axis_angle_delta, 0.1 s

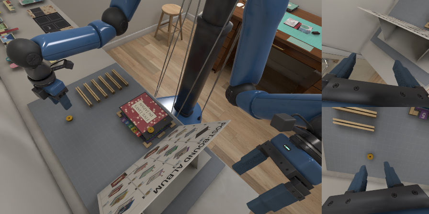R 658 -99 151, 0 0 -100, -36 93 0, 43. L 460 494 315, 69 -15 -71, -69 -45 -58, 94. Base. Camera 653 390 670, -43 -37 -82, -73 68 8

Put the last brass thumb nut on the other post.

right position: 1.3 -1.6 0.3; rotation: 0.00 -0.01 1.00 1.3
left position: 0.0 0.0 0.0
base: 0.0 0.0 0.0
